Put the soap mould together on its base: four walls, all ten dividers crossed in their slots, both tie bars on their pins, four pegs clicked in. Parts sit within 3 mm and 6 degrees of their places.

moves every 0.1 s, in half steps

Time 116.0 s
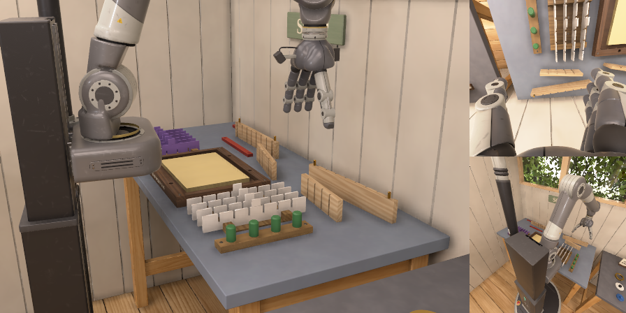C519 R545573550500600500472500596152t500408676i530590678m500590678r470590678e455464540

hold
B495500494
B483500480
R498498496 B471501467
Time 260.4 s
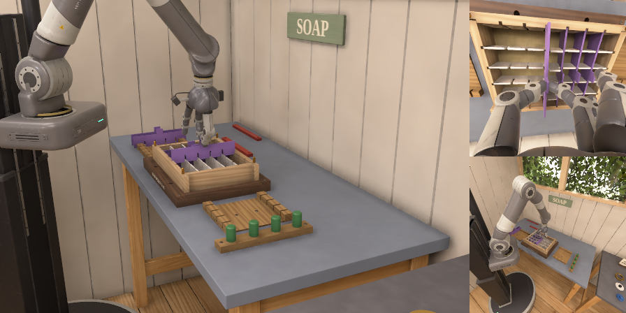C519 R472612627496599511460488591000t500487675i530595676m500509677r470595676e413472587

hold
hold
R502512501499500502500
R502524501
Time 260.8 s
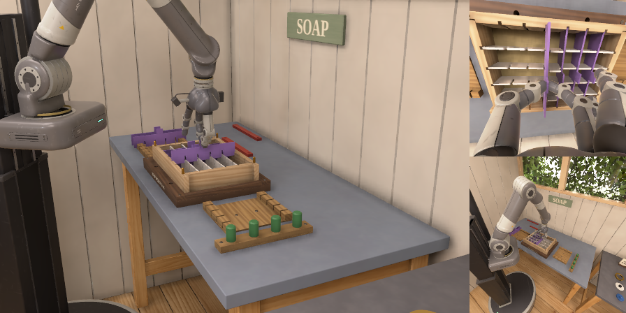C519 R472614627495599511461488591000t500487675i530595676m500509677r470595676e414473587

R503536499
R501540498
R497534501
R498522499500500500500
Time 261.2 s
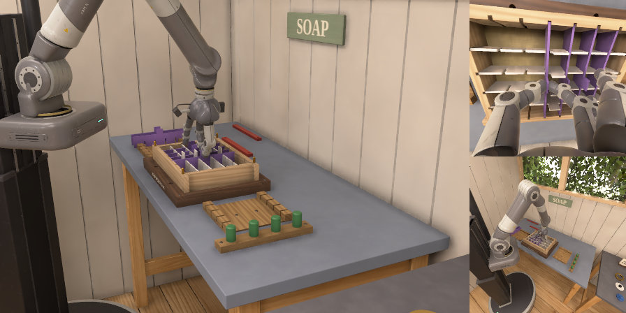C519 R472621627495599511461488591000t500487675i530595676m500509677r470595676e420477587

R500510500
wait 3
Rt500509497m500486494r500499500
R500498500t500503499m500495498r500499500
Rt500499500m500501500r500501500
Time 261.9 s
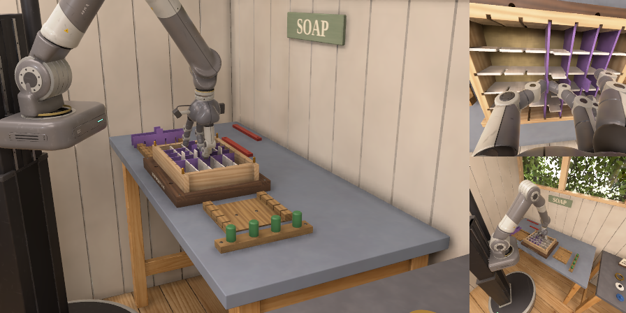C519 R472622627495599511461488591000t500487675i530595676m500509678r470594677e421477587

R500496500t500498500m500502500r500501500
R498484499t500497500m500503500
R499472502t500496500m500503500
R494458510t500495500i500514492m500506500r500514492
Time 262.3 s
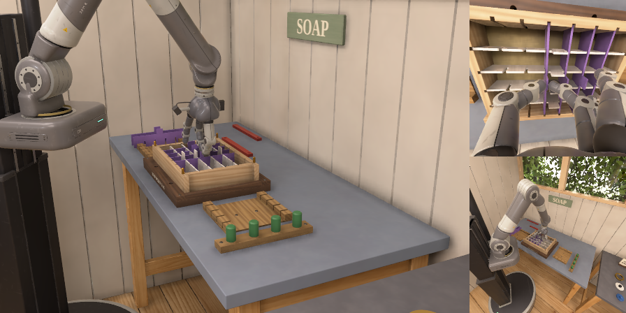C519 R472618627495599511460488591005t500484675i530595676m500512678r470596676e419476587

R488452525t500497500i500519489r500521487
R475464550i500519488r500520487
R463484571i500515489r500515489
R455496592t500499500i500512491r500510492
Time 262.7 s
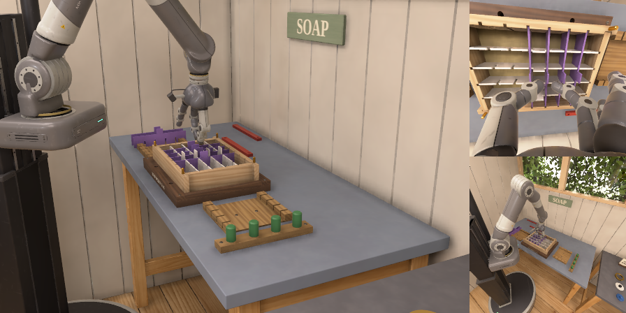C519 R468611635495599511461488591013t500481675i530614665m500517678r470615664e413471592

R450498605r500507494
R445500609i500504496
R442500610i500501499r500502498
R442500610i500501499
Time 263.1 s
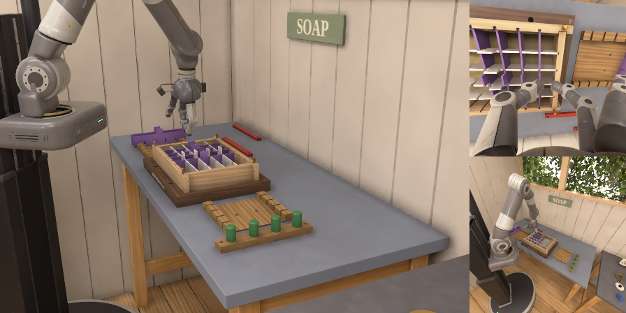C519 R456611659495599510461488591014t500480676i530623659m500517678r470624658e412471603

R445500609i500504496
R445500609
R444500611
R444498611i500504496
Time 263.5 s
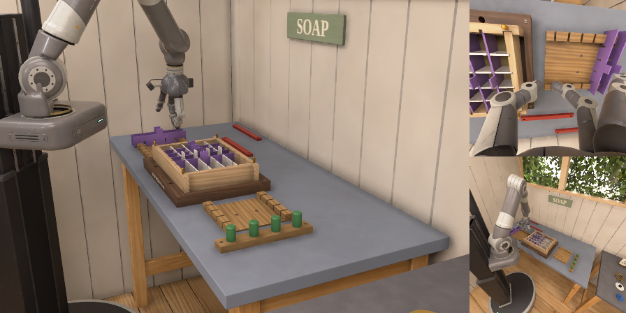C519 R442611686495599510461489591014t500480676i530622660m500517678r470624657e413474616

R445498609501500498500
R445500609
R445504609
R449520598
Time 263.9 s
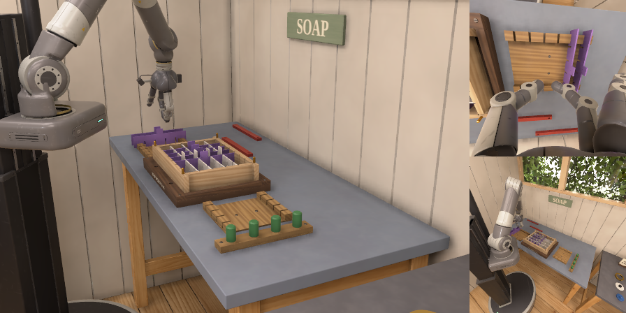C519 R431611708496599510461489591014t500480676i530622660m500517678r470624657e412479631

R458540582
R470560559
R480570537
R492558518
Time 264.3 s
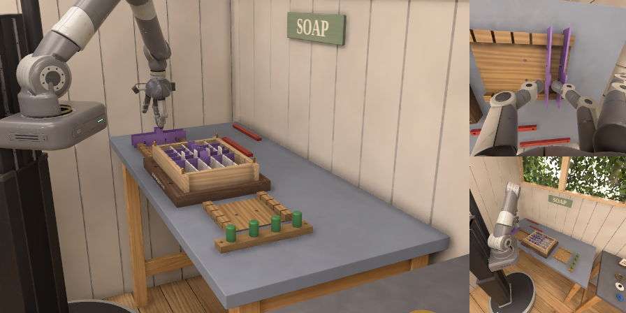C519 R422623725495599510461489591014t500480676i530622660m500517678r470624657e414489646

R500538504
R502518497
hold
hold
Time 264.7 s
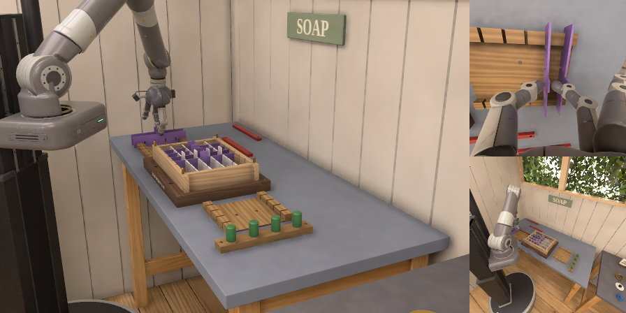C519 R422629726496599510461489591014t500480676i530622660m500517678r470624657e415491648

hold
Rt500503500i500503497m500496500
Rt500504500m500495500
Rm500495500
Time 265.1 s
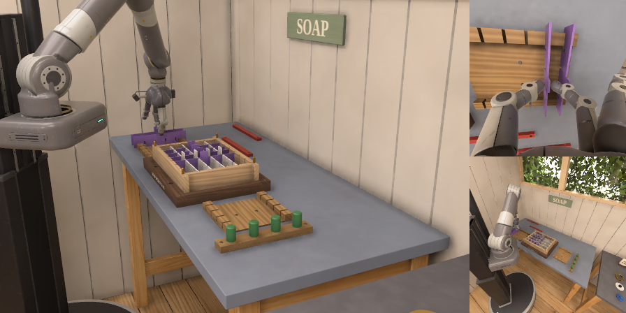C519 R422629726496599511461488591010t500482675i530621660m500515678r470624657e415491648

Rt500504500m500495500
Rt500504500m500495500
Rt500504500m500495500
Rt500501501m500499500
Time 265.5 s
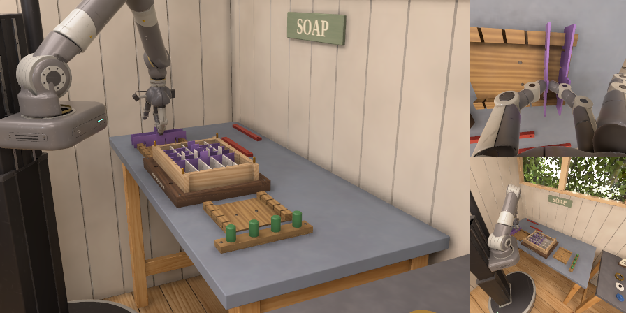C519 R422629726496599511461488591001t500486676i530621660m500510679r470624657e415491648

Rt500504498i500503498m500492496r500498502
Rt500508496i500499501m500485493r500495504
Rt500512494i500494504m500480490r500493506
R500496500i500492506r500492506
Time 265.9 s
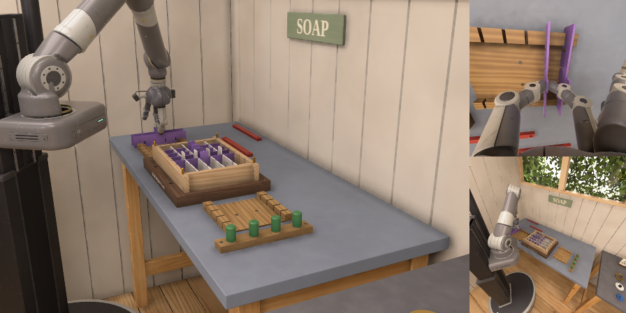C519 R422629726496599511461488591000t500487675i530620661m500509678r470620660e415491648

R500484500t500512495i500492506m500481491r500492506
R500468500i500492505r500492506
R500438496i500492505r500492505
R504412489i500492505r500492505
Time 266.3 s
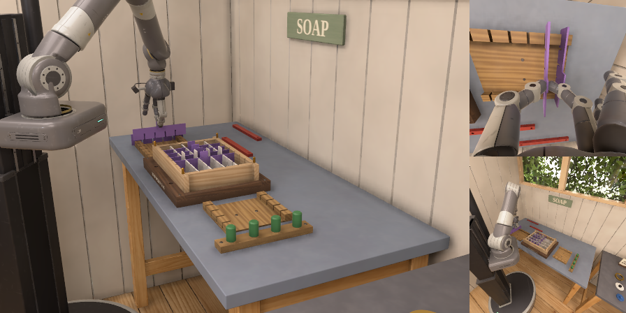C519 R422621726496599511461488591000t500487675i530609669m500508678r470611667e413487644

R515402471i500492505r500492505
R525408450i500492505r500492505
R538432423i500492504r500492504
R549460401r500492504e482460429
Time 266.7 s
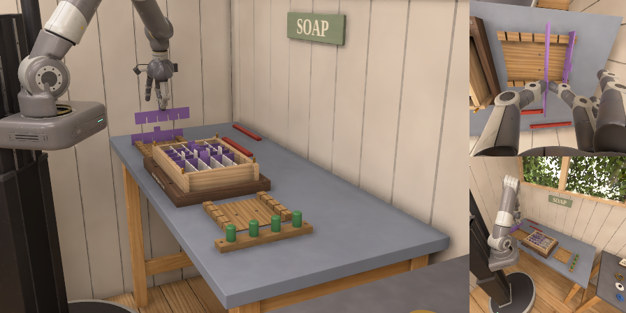C519 R429601712496599511460488591000t500487675i530599675m500508678r470600674e408476630

R556482389
R559494384i500497501r500496502
R560500382
R559500384
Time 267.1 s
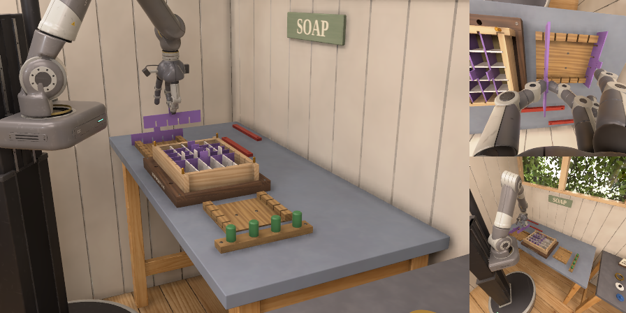C519 R442600687496599512461488591000t500487675i530595676m500508678r470595676e405469614

R557500383
R557500383
R557502383
R559500384
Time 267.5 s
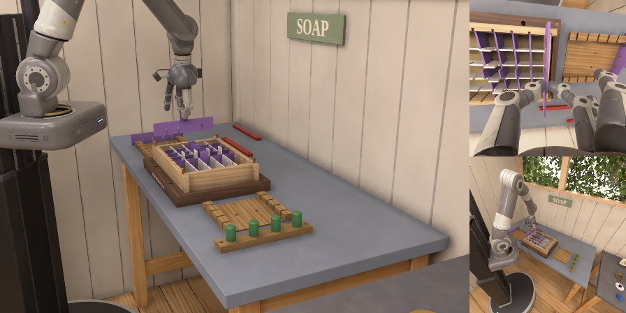C519 R453600664496599511460488591000t500487675i530595676m500508678r470595676e403467603

R559500384
R559500384
R559500384
R556502385
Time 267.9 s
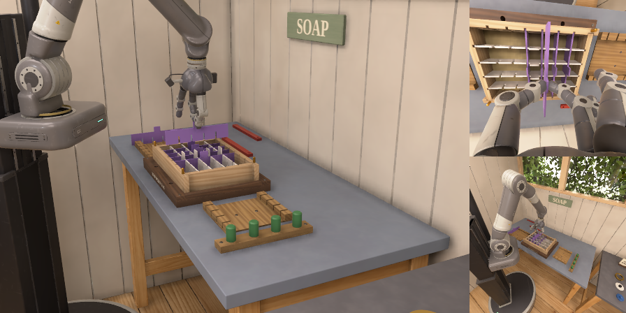C519 R466600638496599511461488591000t500487675i530595676m500508678r470595676e404467594

R548514398
R543526416
R531530444
R518530466
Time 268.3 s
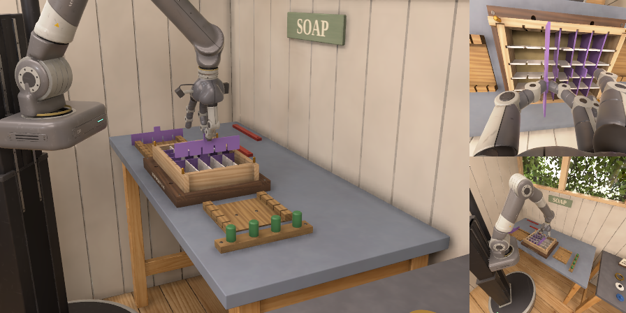C519 R476605618495599511461488591000t500487675i530595676m500508678r470595676e409470586

R506518485
hold
hold
hold
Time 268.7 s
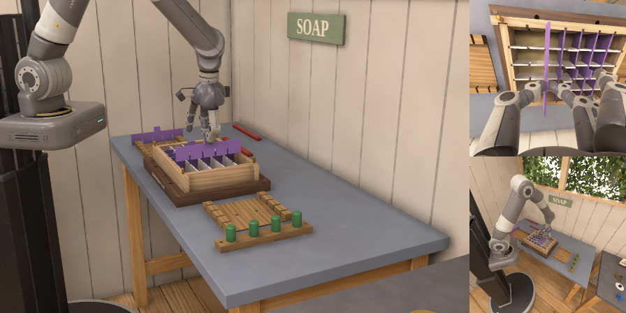C519 R476607617495599511461488591000t500487675i530595676m500508678r470595676e411471586

R499502502502500497500
R498504503503500495500
R496508502502500497500
R497512501
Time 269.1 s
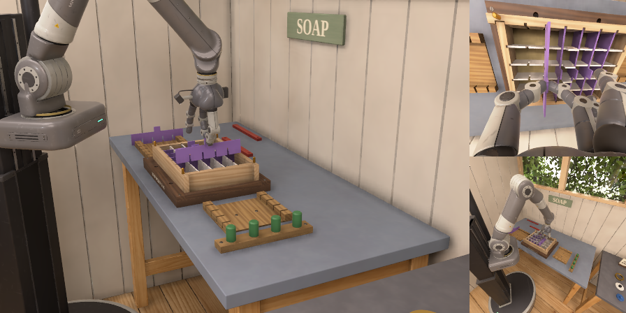C519 R476608618498599512460488591000t500487675i530595676m500508678r470595676e411471585

R498510499
R497508498
R497510498499500502500
R500512500498500503500
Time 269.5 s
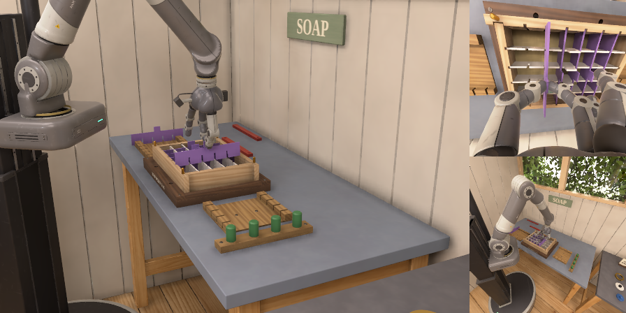C519 R476611617497599512460488591000t500487675i530595676m500508678r470595676e412472585

R503510502498500503500
hold
hold
hold
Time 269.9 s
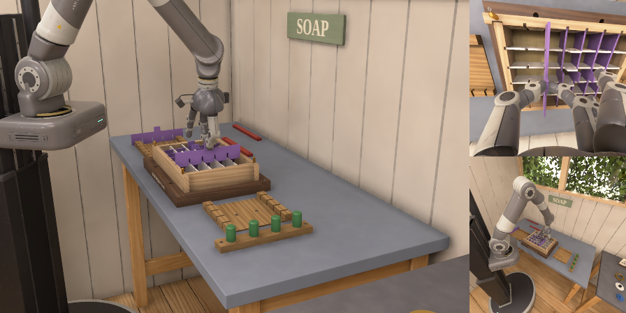C519 R476612617496599511461488591000t500487675i530595676m500508678r470595676e414473585

R500510500
R500522500
R500536500
R500542500
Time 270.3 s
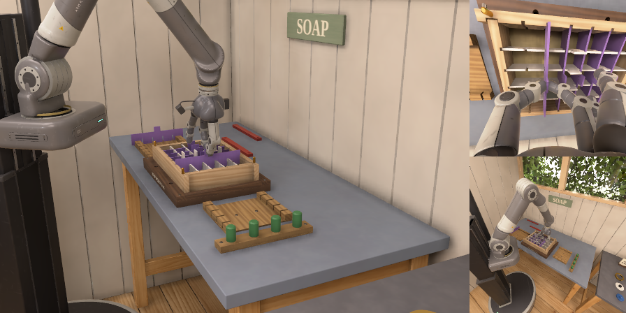C519 R476618618496599511461488591000t500487675i530595676m500508678r470595676e417475585

R500534500
R500520500
R498510499
R500502500
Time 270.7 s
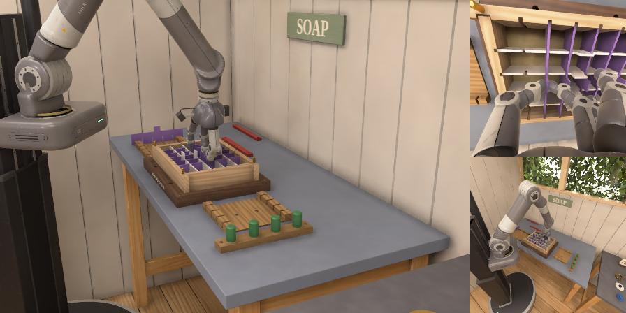C519 R476622618496599511461488591000t500487675i530595676m500508678r470595676e421477585

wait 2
Rt500506497m500490496
R500498500t500501500m500499500
Rt500498500m500501500
R500496500t500497500m500503500
R500484500t500496499m500503499
